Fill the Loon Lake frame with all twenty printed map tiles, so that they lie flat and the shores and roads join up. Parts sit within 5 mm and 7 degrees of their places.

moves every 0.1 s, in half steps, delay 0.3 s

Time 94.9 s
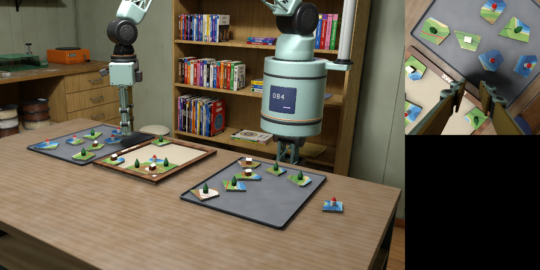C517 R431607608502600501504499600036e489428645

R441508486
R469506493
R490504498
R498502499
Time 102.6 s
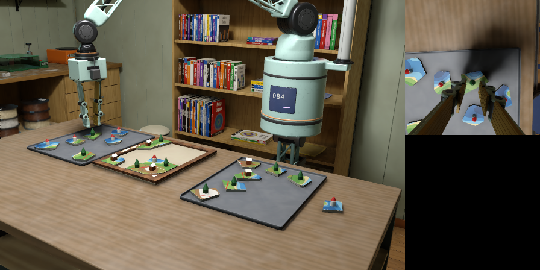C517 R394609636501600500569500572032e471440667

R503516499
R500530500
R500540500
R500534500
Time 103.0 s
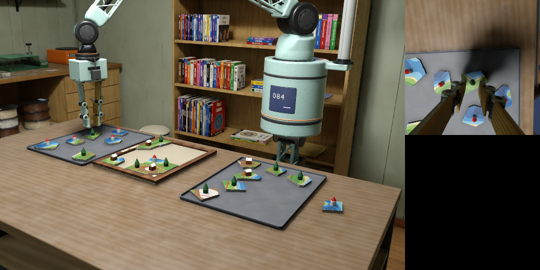C517 R394610636500600500569500572032e471440666

R500522500
hold
hold
hold
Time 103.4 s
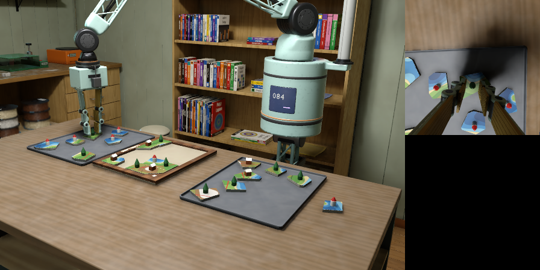C517 R394617636500600500569500572032e469445665

R500500500500502500468
hold
hold
hold
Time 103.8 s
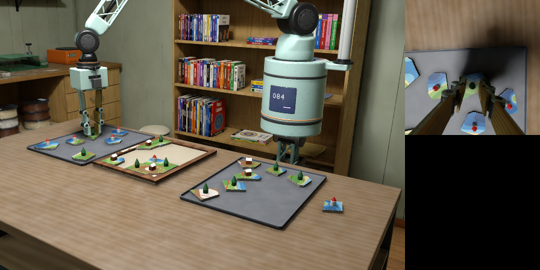C517 R394617636500600500569500572032e468446665

hold
hold
hold
hold
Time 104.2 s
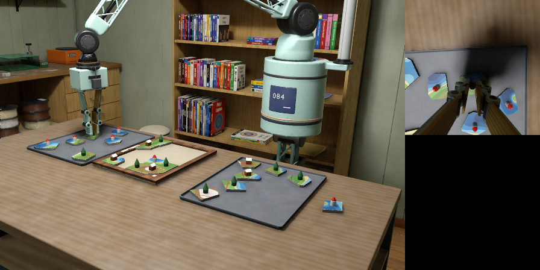C517 R394617636500600500570500572015e468446665

R502486497500494500500
R507470490500486500500
R519454476500468500500
R531448463501448498500
R541452448503432499500
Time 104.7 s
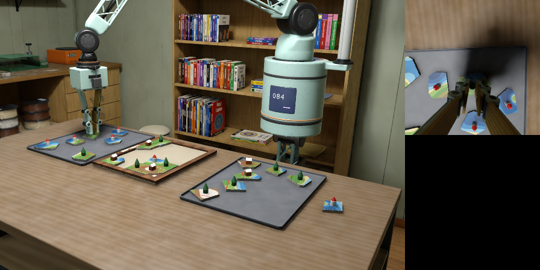C517 R394616636500600500568500574014e469445665

R547462440501422498500
R549482439501418498500
R548494441499418497500
R547500440499418497500
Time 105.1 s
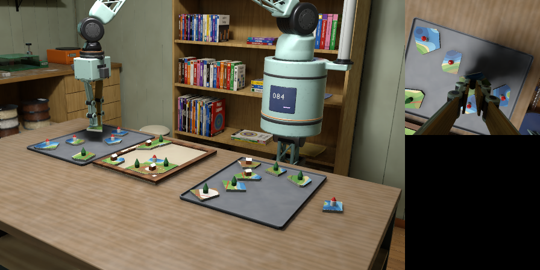C517 R401606627499600500533500595014e475436661

R547500440499418497500
R548500441498418499500
R548500441498418499500
R548500441498416499500
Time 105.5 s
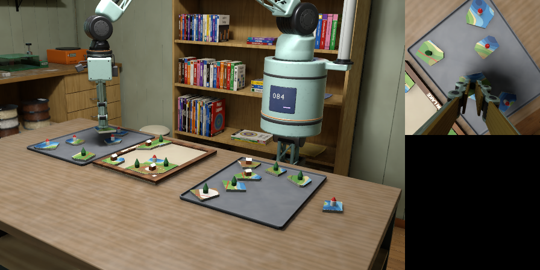C517 R411604614500600501472499596014e481433653

R548502441499416497500
R549502439499418497500
R548502438498418499500
R547508440498418499500
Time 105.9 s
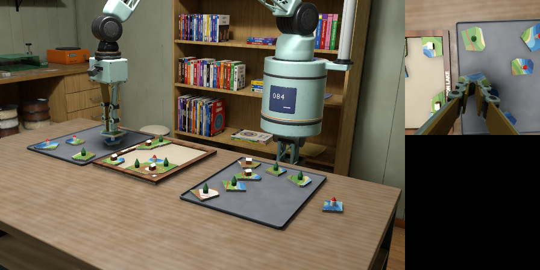C517 R422604602500600501422499562014e487431644

R547516443498420499500
R542530446498428499500
R536534455498438499500
R523532470498458499500
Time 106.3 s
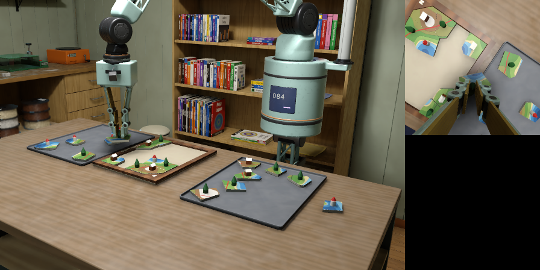C517 R432605589500600501400500507014e493431636

R513522485498478499500
R503512495
R500504500
hold
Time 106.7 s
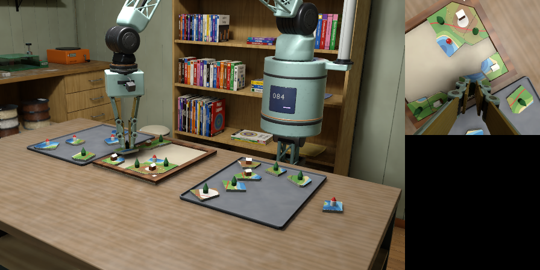C517 R439612581500600501405501468014e496436628

hold
R500502500
R498504499
R498508499
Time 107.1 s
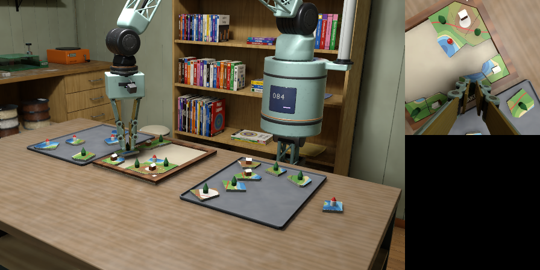C517 R439613581500600500406501466014e496437627

R500512500499498502500
R500514500
R498512499
hold
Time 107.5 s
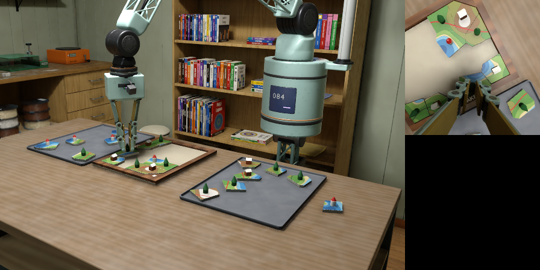C517 R438614580501600500406501466014e495437627

R498502499
hold
hold
R500502500500500500515
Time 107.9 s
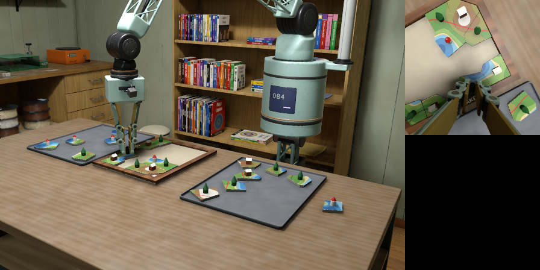C517 R438616580500600500406500466014e495439627

hold
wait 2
R500500500
hold
hold
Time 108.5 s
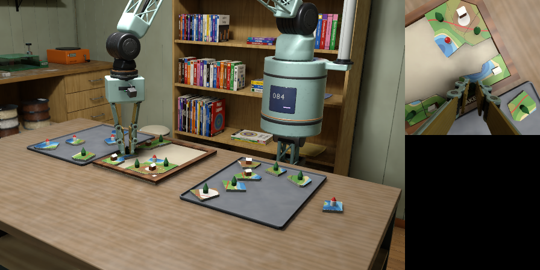C517 R438616580500600500406500466023e495439627

hold
R500488500
R500474500500500500503
R500460500
R496458499
R480470498501496498500
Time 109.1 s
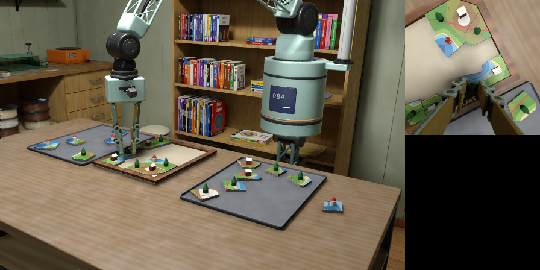C517 R438616580500600500406500466029e495438627

R460484499501492498500
R432496497501486498500
R411500494500482500500
R398504493500480500500
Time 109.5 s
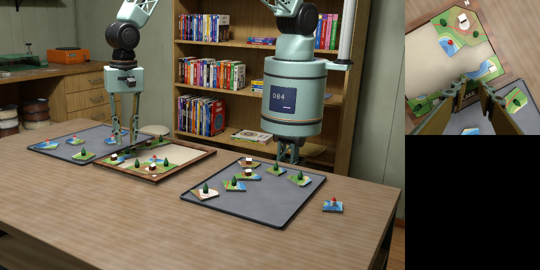C517 R437608580500600500406500465032e496434629

R392506494499480502500
R404508494498482503500
R419510495498484503500
R446508497499490504500
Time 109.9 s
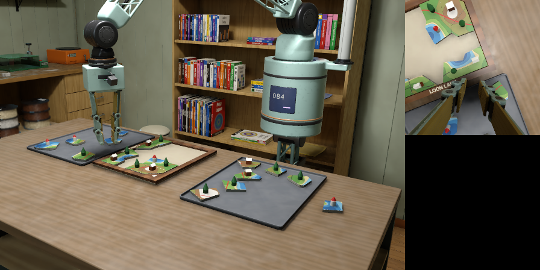C517 R419607579501600501411502454032e489444631

R471506497499494504500
R490502498
hold
hold
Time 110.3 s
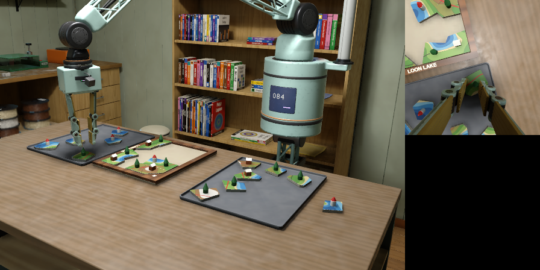C517 R403609578502600501417502444032e481457632

R500500500
R500502500
R500508500
R502514501
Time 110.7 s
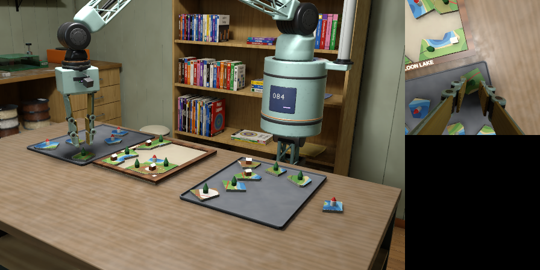C517 R401609578501600501418501443032e481457632

R500530500
R500540500
R500538500
R500520500
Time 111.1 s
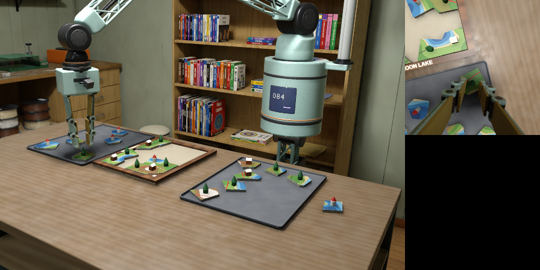C517 R401610578500600501418501443033e481458632

R500506500
hold
hold
R500498500500500500468
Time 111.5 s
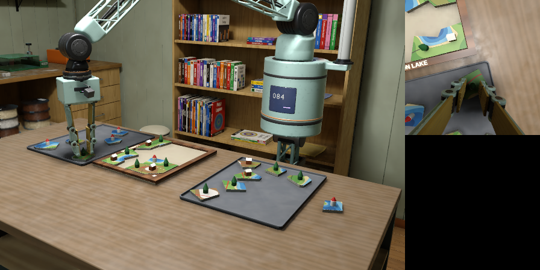C517 R401617578501600501418501443032e479463631

hold
hold
hold
hold
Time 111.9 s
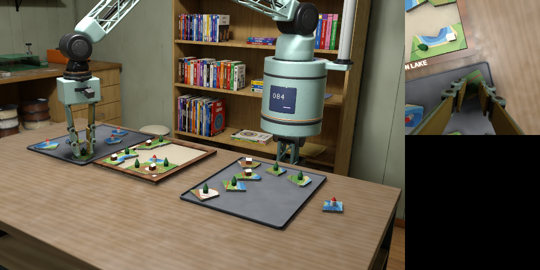C517 R401617578500600501418501443032e479463631

hold
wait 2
R507488500
R518472498499502502500
R543452494499504502500
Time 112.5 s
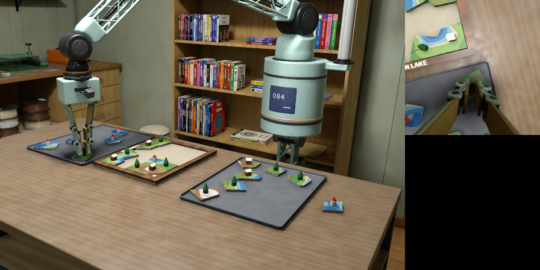C517 R401617578500600501418501443014e479463631

R570444490500506500500
R597450487502508497500
R608462485502510497500
R613480484502510497500
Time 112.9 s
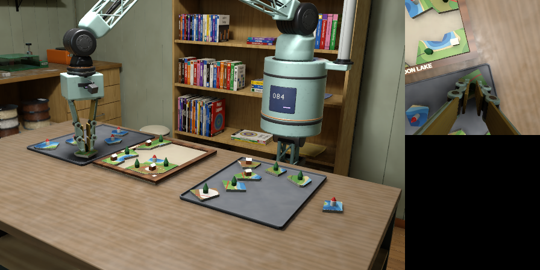C517 R405612578499600499417499444014e482455632

R615492485503510495500
R615500485502510494500
R615502485502510494500
R615500485501510496500
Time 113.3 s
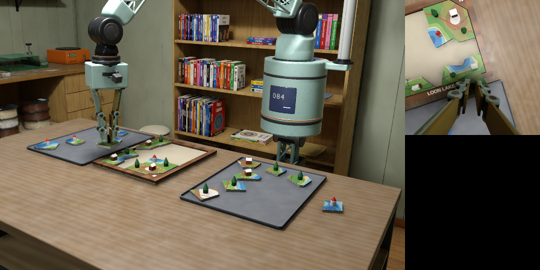C517 R427604574498600499413498450014e495437628

R615500485502510497500
R613500484502510497500
R612502483501510496500
R602508486501510496500
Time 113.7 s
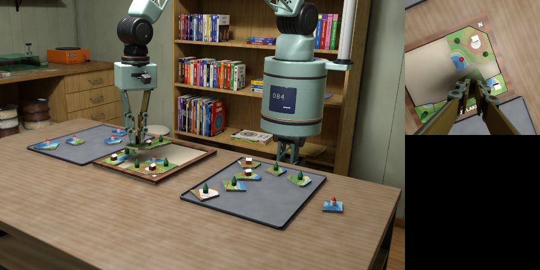C517 R451604571499600499410498457014e506428623

R587518490501508496500
R556530493
R528536495501502496500
R508532498
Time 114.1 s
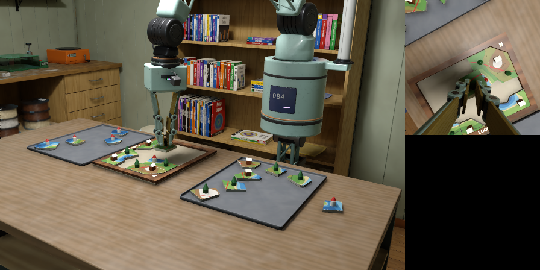C517 R474605568498600500407498464014e518421617

R503526499
R500512500
R500504500499500502500
hold
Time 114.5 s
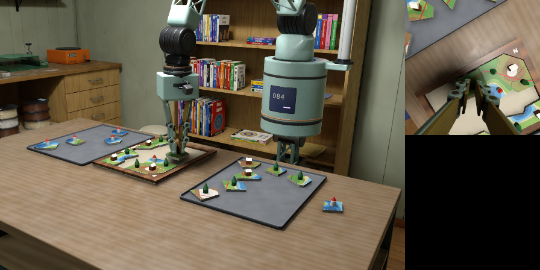C517 R482611567500600501406501466014e520425613

hold
R500502500
R499504502
R499508502
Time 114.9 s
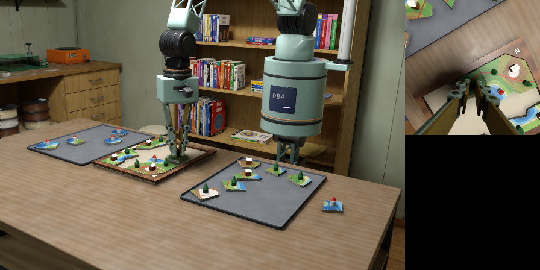C517 R483613567500600500406500466014e520426612

R500512500
R499514497
R499512497
R499508497
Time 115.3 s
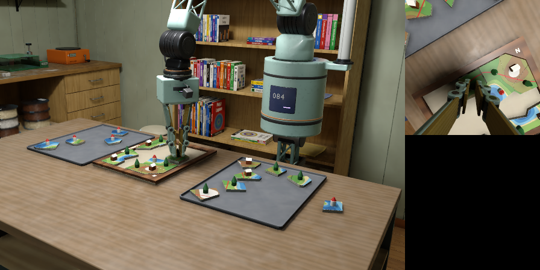C517 R482614567500600500406500466014e519426612

hold
hold
hold
R500500500500500500515
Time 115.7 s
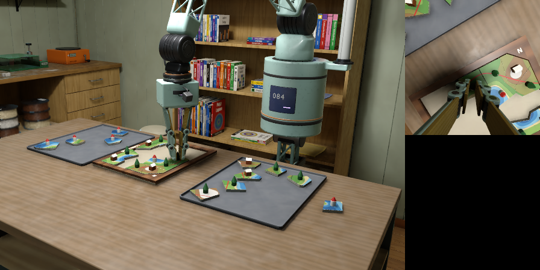C517 R482616567500600500406500466014e519428611

hold
hold
hold
hold
hold
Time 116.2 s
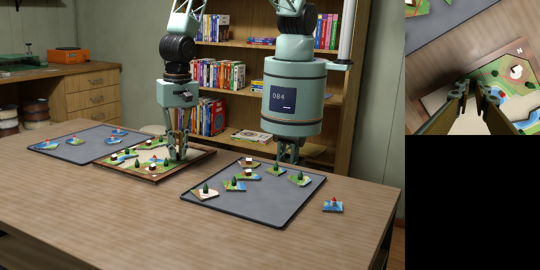C517 R482616567500600500406500466021e519428611

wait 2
R500488500
R500474500
R500462500
R504462498
R518472488
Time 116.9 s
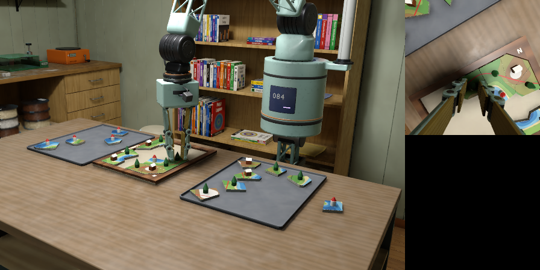C517 R482615567500600500406500466029e519428611

R537482475
R564496457500498500500
R583500443
R594500434500496500500
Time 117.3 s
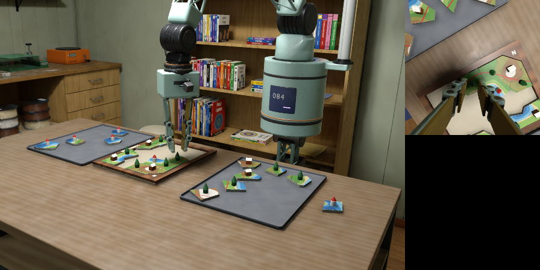C517 R484608566500600500406500466029e522422613

R597500431
R598500432501496498500
R601500431
R601502431498496499500
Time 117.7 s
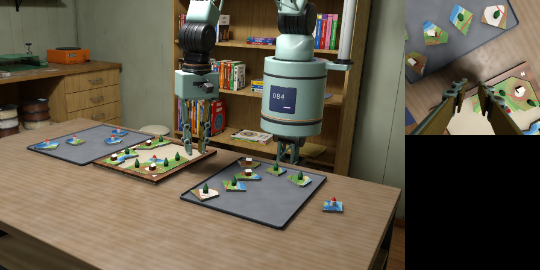C517 R500607555499600500407499464029e533421606

R600502433
R598500432497496498500
R598500432498496496500
R599500430499496497500
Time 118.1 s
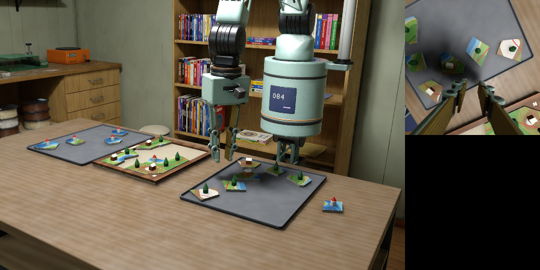C517 R521607540499600501407499462029e549423596

R599500430
R598500432497496498500
R599500435
R598500432497496498500
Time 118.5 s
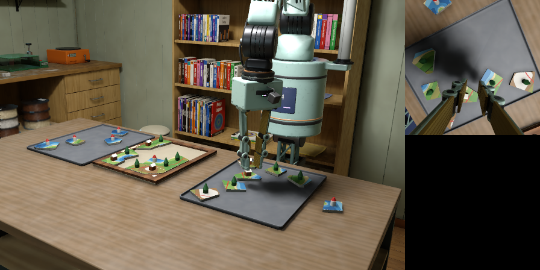C517 R542607526499600501408500460029e564425588

R598502432
R598504432498496499500
R596506432
R587510438497498498500
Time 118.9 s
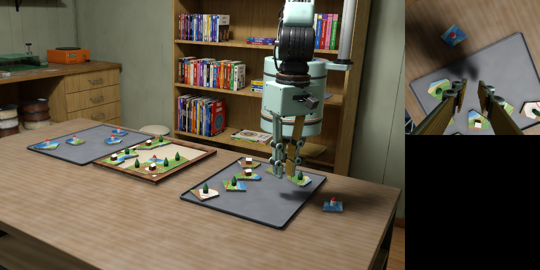C517 R563607511499600501409499458029e578430582

R573510451497498498500
R549510468
R525508481497498498500
hold
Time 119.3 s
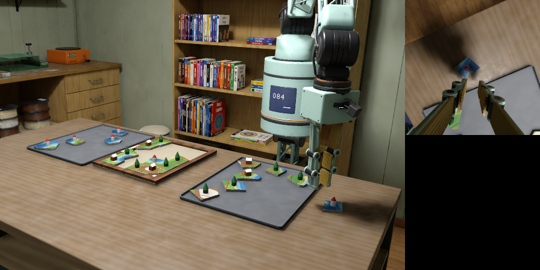C517 R583608497499600501410499456029e592437576

hold
hold
hold
R500508500
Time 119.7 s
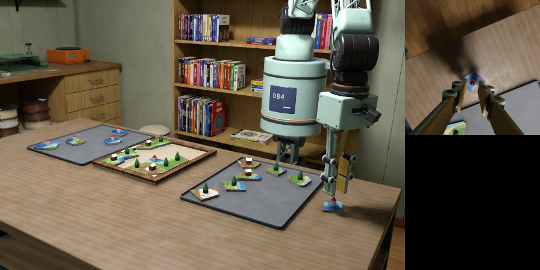C517 R590610493499600501411499455029e597440573

R500514500
R498530499
R498538499
R500534500
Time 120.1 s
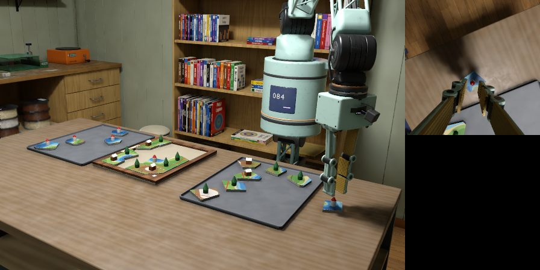C517 R590610493500600500411500455030e596440573

R502520501
R502508501
R500504500
hold
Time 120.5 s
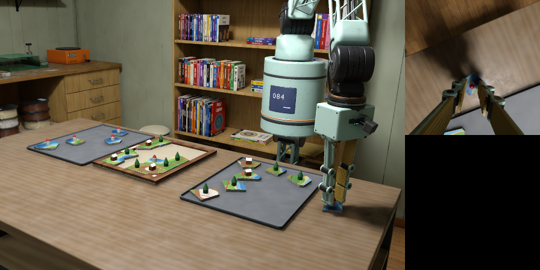C517 R589617493500600501411500455029e596445571

R500500500500500500471
hold
hold
hold
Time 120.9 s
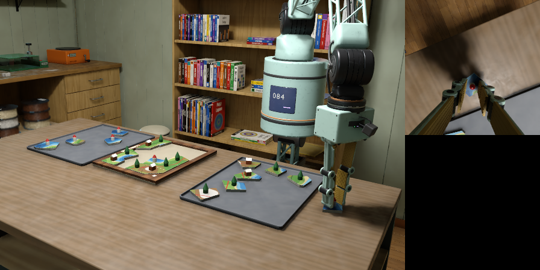C517 R589618493500600500411500455029e596446571

hold
hold
hold
hold
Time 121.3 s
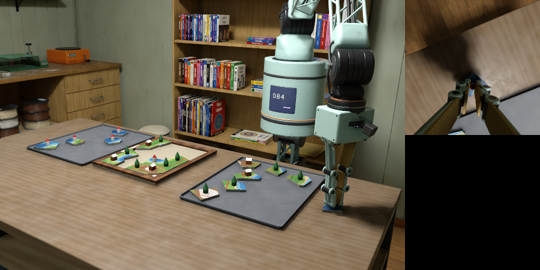C517 R589618493500600500411500455013e596446571

R492486504
R482470512500502500500
R459450528501504498500
R435444545501506498500
R412448561501508498500
R401460570503508499500
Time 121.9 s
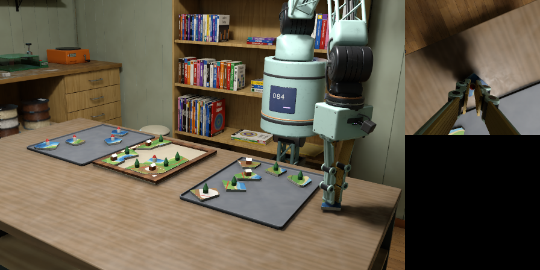C517 R588616494499600500411499455012e595443572

R395480571504508501500
R394494572504508501500
R395500571503508502500
R395502574503508502500
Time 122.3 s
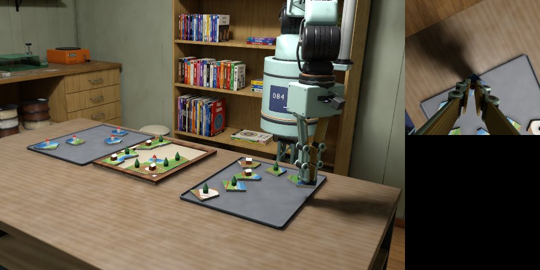C517 R571605505500600498408500460012e584429581

R397502572503510502500
R394500572502510501500
R395500571502508501500
R395500574503508502500
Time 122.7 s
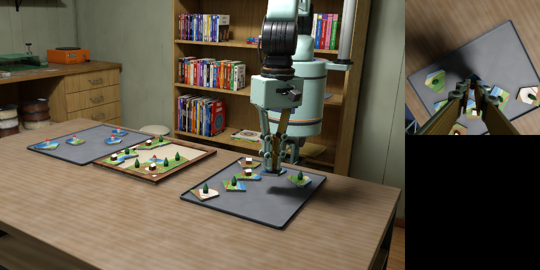C517 R549604520501600499406500465012e568424588

R394500572503510502500
R394500572503510502500
R395500571502508501500
R397500572503508502500
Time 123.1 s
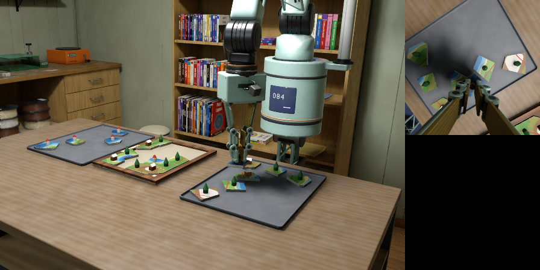C517 R527604536501600499404501471012e552421596

R397500572502508504500
R397500572502510504500
R397500572501510503500
R396500569502508501500
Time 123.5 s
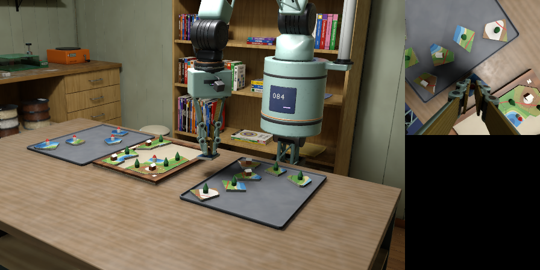C517 R505604551502600500403501478012e537420605

R406508562502508501500
R422518553503506502500
R449530535502504504500
R473536518
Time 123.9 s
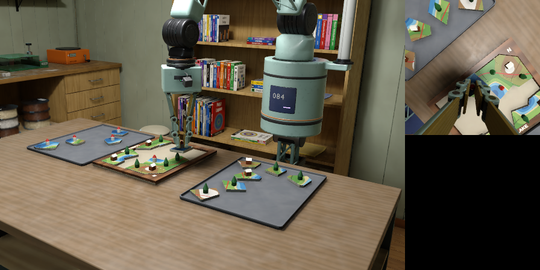C517 R483604566501600499401501484012e522420615

R491534506
R500524500
R501512498
hold
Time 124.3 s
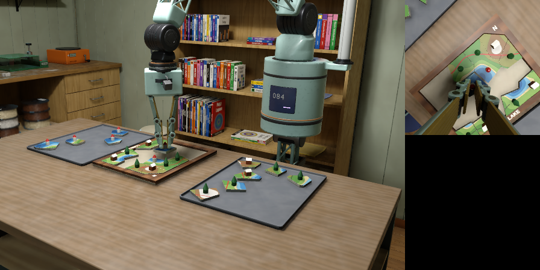C517 R471610575502600500401502487012e512425619

hold
hold
R502502501
R502504501
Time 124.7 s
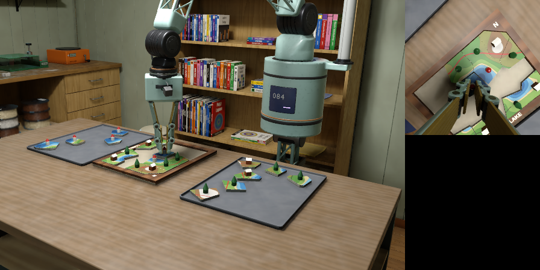C517 R471613575500600500401500487012e512427618

R500510500
R500514500
R501514498
R499510497
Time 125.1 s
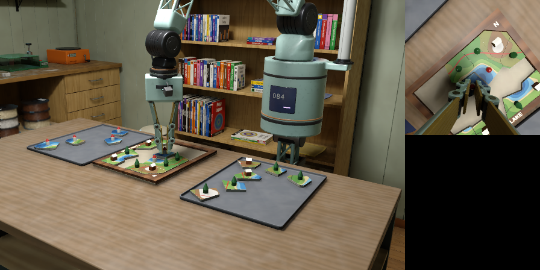C517 R471614575500600500401500487012e512427618

R499506497
hold
hold
R500500500
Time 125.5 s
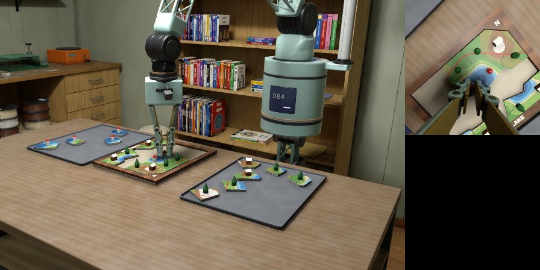C517 R471616574500600500401500487012e511429617

hold
hold
hold
R500500500500500500514
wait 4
